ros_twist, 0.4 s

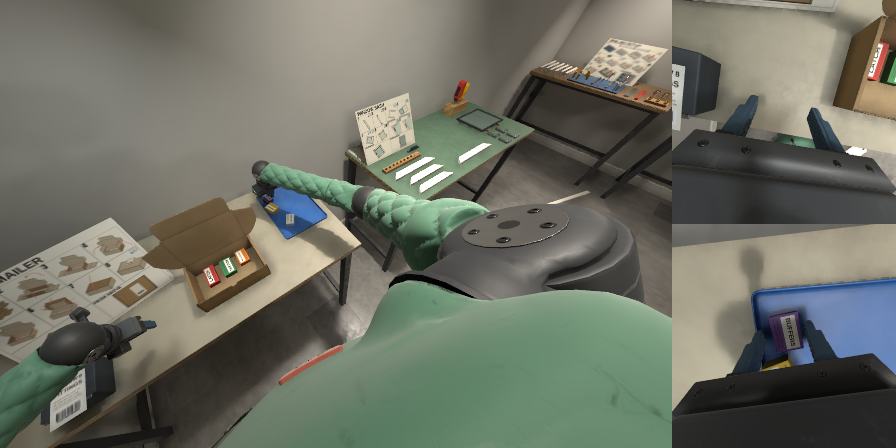R 972 -253 29, 25 3 -97, 14 -99 0, 54. L 582 318 146, 37 0 -93, -1 -100 0, 70. Base. Camera 124 -43 845, 49 -38 -79, -60 -80 1

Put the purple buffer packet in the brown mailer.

right_twist: {linear: {x: 0.000, y: 0.002, z: -0.001}, angular: {x: 0.01, y: -0.01, z: 0.00}}
right_gripper: {position: 0.026}
left_twist: {linear: {x: 0.000, y: 0.000, z: 0.000}, angular: {x: 0.00, y: 0.00, z: 0.00}}
left_gripper: {position: 0.070}
cmd_vel: {linear: {x: 0.000, y: 0.000}, angular: {z: 0.000}}
